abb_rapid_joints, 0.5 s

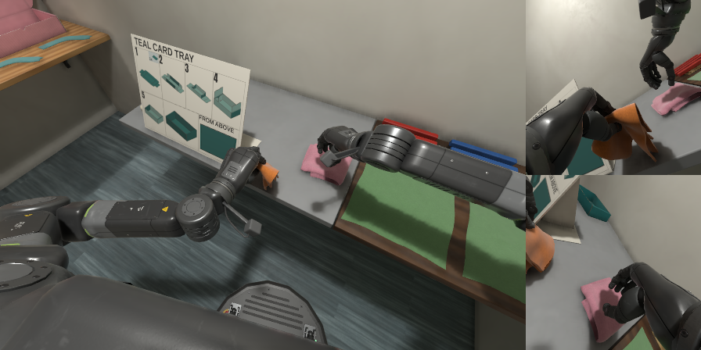R joints 75 39 -86 110 39 -55 53, 512 -55 887, 15 9 -98, 86 48 17, 31, tips 15 24 124, 21 70 126, 4 70 125, -13 70 122, -28 73 110. L joints 33 53 -71 138 -35 -64 82, 421 116 913, 68 -17 -71, -69 17 -71, 4, tips 15 -35 125, 21 -54 127, 3 -54 127, -13 -48 122, -28 -49 110. Torso joints 278. Base. Head 14 52. Camera 89 19 1357, 55 15 -82, 24 -97 -1
T_ROB_R: MoveAbsJ [75.3,38.9,-85.7,109.7,38.7,-55.1,53.5], vmax, fine, tool0;
T_ROB_R: g_MoveTo 30.6;
T_ROB_R: Set_thumb [15.2,24.2,124.2];
T_ROB_R: Set_index [21.1,69.6,125.7];
T_ROB_R: Set_middle [4.2,70.1,125.2];
T_ROB_R: Set_ring [-12.5,70.3,121.6];
T_ROB_R: Set_little [-27.7,73.1,109.6];
T_ROB_L: MoveAbsJ [32.9,53.0,-70.5,137.5,-34.7,-63.6,82.4], vmax, fine, tool0;
T_ROB_L: g_MoveTo 3.8;
T_ROB_L: Set_thumb [14.8,-35.3,125.2];
T_ROB_L: Set_index [21.1,-54.1,126.7];
T_ROB_L: Set_middle [2.5,-54.3,126.9];
T_ROB_L: Set_ring [-12.6,-48.2,121.7];
T_ROB_L: Set_little [-27.7,-48.7,109.6];
Set_torso [277.7];
Set_base [0.0,0.0,0.0];
Set_head [14.1,52.1];

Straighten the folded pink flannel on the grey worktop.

T_ROB_R: g_MoveTo 31.1;
T_ROB_R: Set_thumb [15.3,23.0,124.3];
T_ROB_R: Set_middle [4.2,69.8,124.5];
T_ROB_R: Set_ring [-12.6,70.1,121.6];
T_ROB_R: Set_little [-27.7,72.9,109.6];
T_ROB_L: MoveAbsJ [32.8,53.0,-70.5,137.6,-34.8,-63.7,82.5], vmax, fine, tool0;
T_ROB_L: g_MoveTo 0.0;
T_ROB_L: Set_thumb [19.7,-73.6,106.3];
T_ROB_L: Set_index [19.3,-30.5,115.7];
T_ROB_L: Set_middle [4.6,-41.0,120.0];
T_ROB_L: Set_ring [-13.0,-47.5,121.4];
T_ROB_L: Set_little [-27.8,-48.7,109.6];
Set_base [0.1,0.0,0.0];
